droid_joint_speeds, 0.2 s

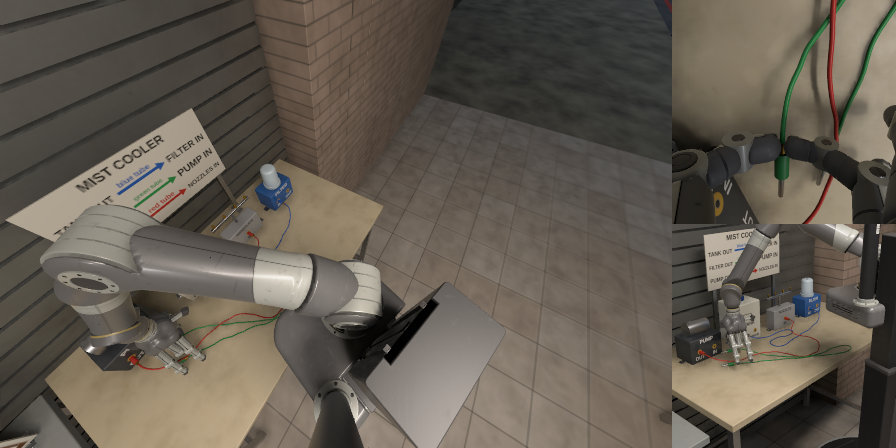R joints -44 56 10 94 -25 36 -122, 422 445 41, 0 0 -100, -100 8 0, 2, tips 0 -15 158, 30 102 173, 0 10 160, -30 103 172. Torso joints 883. Base. Camera -10 109 918, 39 -37 -84, -68 -73 0

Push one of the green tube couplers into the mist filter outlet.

[0.00, -0.01, 0.00, 0.01, 0.00, -0.01, 0.00, 1.00, 0.000, 0.000, 0.000, 0.000, 0.007, -0.003, 0.000, 0.000, 0.000, 0.000, 0.008, -0.004, 0.000, 0.000, 0.000, 0.00]
